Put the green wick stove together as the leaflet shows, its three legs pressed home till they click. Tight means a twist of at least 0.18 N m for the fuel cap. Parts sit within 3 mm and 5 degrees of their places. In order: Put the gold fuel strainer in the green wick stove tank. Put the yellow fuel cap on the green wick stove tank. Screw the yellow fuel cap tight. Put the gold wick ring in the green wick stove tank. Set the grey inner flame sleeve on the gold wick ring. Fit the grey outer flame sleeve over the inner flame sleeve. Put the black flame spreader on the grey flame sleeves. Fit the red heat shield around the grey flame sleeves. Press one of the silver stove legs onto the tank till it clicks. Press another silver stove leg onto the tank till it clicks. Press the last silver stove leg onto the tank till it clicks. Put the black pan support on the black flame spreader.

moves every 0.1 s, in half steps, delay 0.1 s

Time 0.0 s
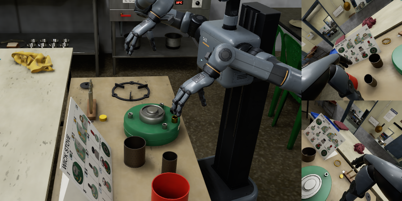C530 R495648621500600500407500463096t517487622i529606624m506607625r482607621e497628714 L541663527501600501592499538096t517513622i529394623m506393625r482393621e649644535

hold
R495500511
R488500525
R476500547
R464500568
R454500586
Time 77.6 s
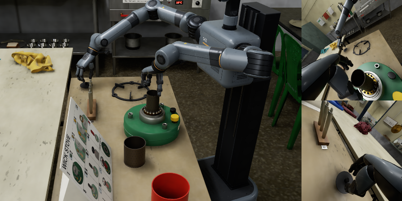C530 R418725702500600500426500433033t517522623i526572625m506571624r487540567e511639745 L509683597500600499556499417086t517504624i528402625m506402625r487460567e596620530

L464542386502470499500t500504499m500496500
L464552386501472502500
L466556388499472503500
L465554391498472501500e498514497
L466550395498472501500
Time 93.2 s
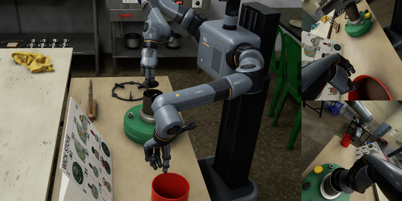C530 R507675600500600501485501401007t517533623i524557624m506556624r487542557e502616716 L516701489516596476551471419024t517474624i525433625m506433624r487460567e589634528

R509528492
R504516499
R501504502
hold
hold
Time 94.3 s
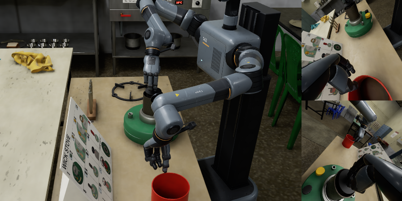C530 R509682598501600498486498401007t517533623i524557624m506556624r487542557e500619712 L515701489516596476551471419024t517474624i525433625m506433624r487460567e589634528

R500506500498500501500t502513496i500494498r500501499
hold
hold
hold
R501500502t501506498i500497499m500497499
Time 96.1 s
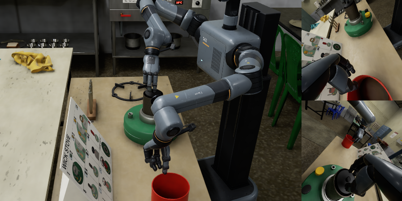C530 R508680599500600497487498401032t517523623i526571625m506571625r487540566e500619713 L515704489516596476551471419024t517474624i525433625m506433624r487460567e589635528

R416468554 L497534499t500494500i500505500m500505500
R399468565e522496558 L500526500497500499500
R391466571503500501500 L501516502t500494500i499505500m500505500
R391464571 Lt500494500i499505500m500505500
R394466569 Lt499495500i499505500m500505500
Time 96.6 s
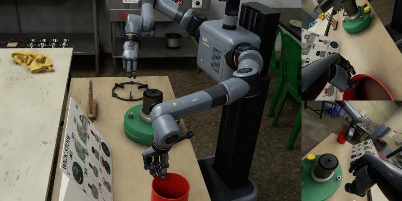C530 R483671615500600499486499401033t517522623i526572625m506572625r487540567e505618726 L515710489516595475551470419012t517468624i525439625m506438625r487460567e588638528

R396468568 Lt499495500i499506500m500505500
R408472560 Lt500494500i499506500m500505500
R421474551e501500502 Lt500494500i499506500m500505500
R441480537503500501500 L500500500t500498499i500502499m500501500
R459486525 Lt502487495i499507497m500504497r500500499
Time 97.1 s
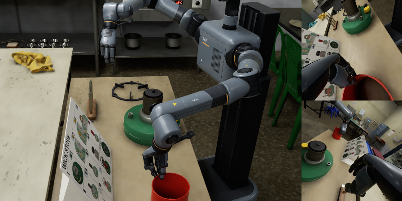C530 R459663631501600499486499401033t517522623i526572625m506572625r487540567e507621732 L515710489516595475551470419000t516462625i524445626m506445625r487460567e588638528

R476494514 Lt503476489i499512494m500509494r500500497
Lt504470486i499516493m500513493
Lr500500497
Lr500500497
Lr500500497
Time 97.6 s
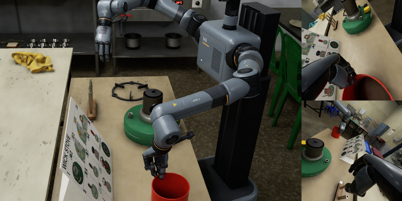C530 R454662634500600500486500401033t517522623i526572625m506572625r487540567e506621731 L515711489516596475551470419000t516460623i524446625m506446624r487460563e588638528

Lr500500497
hold
Lr500499497
hold
hold
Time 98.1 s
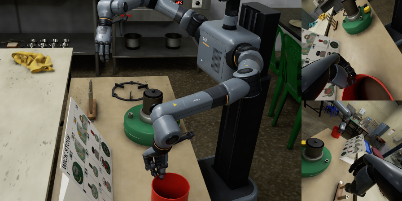C530 R455662634500600500486500401033t517522623i526572625m506572625r487540567e506621731 L515711489516596475551471419000t516460623i524446625m506446624r487459558e588638528

L500480500r500499499
L499460503
L499434513e510468501
L497414528500498500500e518458502
L493402553500494500500e530456502
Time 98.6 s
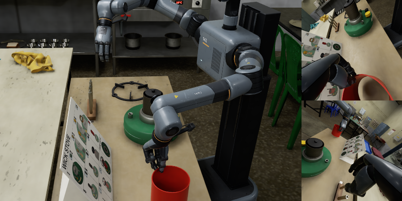C530 R454662634500600500486500401033t517522623i526572625m506572625r487540567e506621731 L515701491516596475551471419000t516460623i524446625m506446624r487458557e590634528

L489404577500492500500e537458501
R501498502 L487420598499492498500e538462503
L484438612499490498500e531470503
L483450618502490499500e522476504
L481452619502490499500e513480505
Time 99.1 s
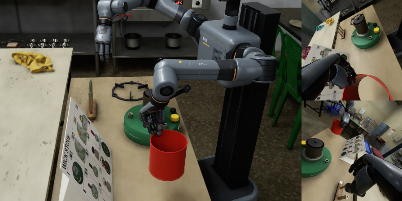C530 R455662634500600500486500401033t517522623i526572625m506572625r487540567e506621731 L511680515517595476557470424000t516460623i524446625m506446624r487458557e599624529

L481454622502490499500e504480507
L481454622500490500500e496480508
L482454620500492500500e490480509
L482454620502492499500e481478511
L482454620502490499500e473476513
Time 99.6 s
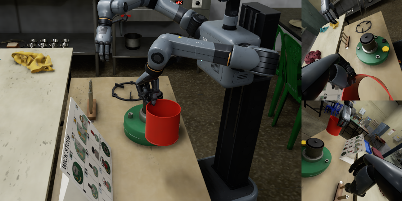C530 R455662634500600500486500401033t517522623i526572625m506572625r487540567e506621731 L507668547519596478564470429000t516460623i524446625m506446624r487458557e600619530

L482452623500490500500e465474516
L482454620500490500500e460474520
L483452622500490500500e455470526
L484454619500490500500e451468531
L482454620500490500500e447466536
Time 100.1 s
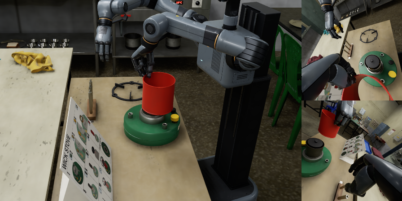C530 R455662634500600500486500401033t517522623i526572625m506572625r487540567e506621731 L502656580521596480570471435000t516460623i524446625m506446624r487458557e590612535

L484456612502492499500e448468540
L486462604502492499500e451470542
L488488585500494500500e459480535
L490512564500494500500e469490526
L495526535e482500512
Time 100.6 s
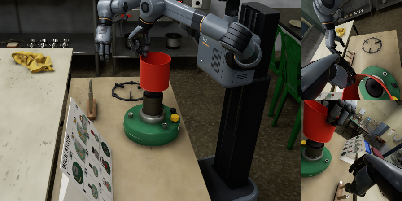C530 R454662634500600500486500401033t517522623i526572625m506572625r487540567e506621731 L498648607523596482575471440000t516460623i524446625m506446624r487458557e577604545

L498528511e493504500
L501518502
hold
hold
hold
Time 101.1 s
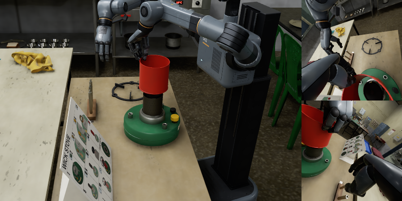C530 R455662634500600500486500401033t517522623i526572625m506572625r487540567e506621731 L498653610523596482576471441000t516460623i524446625m506446624r487458557e574604547

hold
L500502500497500499500
L500506500494500499500
L501508502493500497500
L501508502494500499500
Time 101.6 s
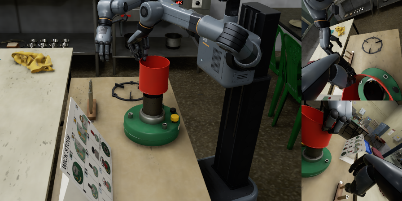C530 R455662634500600500486500401033t517522623i526572625m506572625r487540567e506621731 L498654610523595480575470442000t516460623i524446625m506446624r487458557e574604547

L500518500
L500532500
L500544500
R500500500 L500548500
L500550500
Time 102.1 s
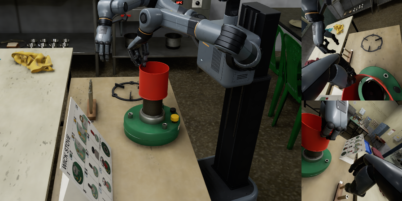C530 R455662634500600500486500401033t517522623i526572625m506572625r487540567e506621731 L498663610523595479575469442000t516460623i524446625m506446624r487458557e573606547

L500550500e496508498
L502552499
L500550500
L500550500
L500550500
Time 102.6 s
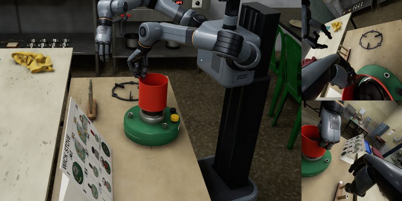C530 R454662634500600500486500401033t517522623i526572625m506572625r487540567e506621731 L498677610523595479575469442000t516460623i524446625m506446624r487458557e571609545

L500550500t506472486i499516493m500511494r500499499
L501548502
L500536500e491508501
L500526500e495500503
L500518500e497502502
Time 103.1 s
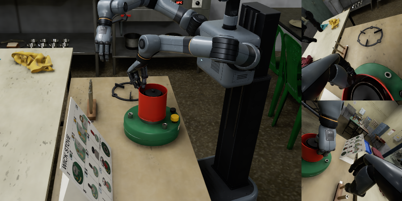C530 R454662634500600500486500401033t517522623i526572625m506572625r487540567e506621731 L498689610523595479575469442000t517460623i524446625m506446624r486457556e568614544

L500516500
L500512500
L500510500
hold
hold
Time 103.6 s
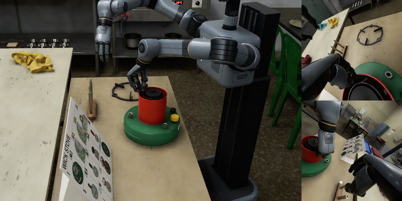C530 R454662634500600500486500401033t517522623i526572625m506572625r487540567e506621731 L497693610523595479575469442000t517460623i524446625m506446624r486457556e567615545

hold
R487510492500504500500 L500502500t502485494i499509496m500506497
R472524483500510500500 L498502501t500501500i500501500m500501500
R452542472500520500500 Li500499500m500499500
R436554466500528500500e476510458 L497500502t501500500i500498500m500498500
R434572463501534502500e475514452 Lt500500499i500497500m500497500
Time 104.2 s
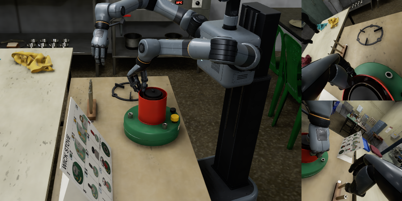C530 R449666631501600500479500402033t517522623i526572625m506572625r487540567e504623727 L497693610523595479575469442001t516463624i524446625m506446624r486457556e567615545

R440584465499532503500e477522455 L498498501t500501499i500497500m500496500
R459586475498524501500e483526468 L501482502t500502499i500496500
R477576487498518501500 L503460498
R489556495499510503500 L514442481501500502500
R499538498499506503500 L530436458502500503500i500499500r500501503
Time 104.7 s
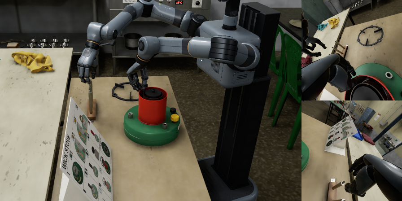C530 R435687623501600500456501410033t517522623i526572625m506572625r487540567e498628717 L497689610523595479575469442007t516465623i525441625m506442624r486457556e568614545

R502518499 L549446426506500506500r500501505
L565466400507500507500t500500501m500499501r500501505e618504447
L572478389506500506500r500501506e633510454
L572478389506500506500r500501505e635518467
L570478393506500506500r500501504e634524480
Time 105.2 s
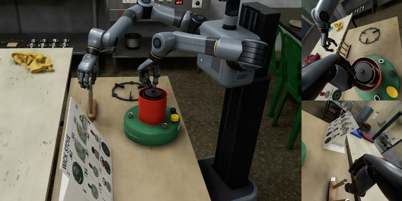C530 R435692623500600500453500412033t517522623i526572625m506572625r487540567e498630716 L510677589518597484577476441009t516466624i525440625m506441625r487459562e594613533

L570478393506500506500
L574480388506500506500
L574480388507500507500
L572480389507500507500
L572478389506500506500
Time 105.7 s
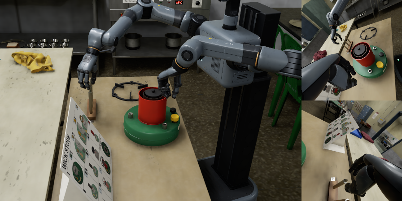C530 R435692623500600500453500412033t517522623i526572625m506572625r487540567e498630717 L529671560510599490579486440008t516466624i525440625m506441625r487460566e629621533

L572478389506500506500
L570480390506500506500e554526524
L569480391506500506500t500501500
L563482400506500506500
L554486415505500504500
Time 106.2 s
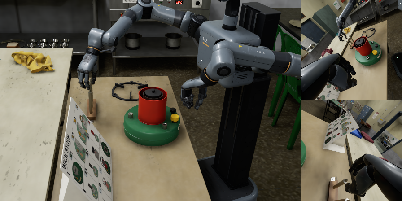C530 R435692623500600500453500412033t517522623i526572625m506572625r487540567e498630717 L547665531503600497579496439009t516466624i525440625m506441625r487460566e647628540

L545488434504500502500
L532490452
L521494467500500500500
L510496483500500500500
hold
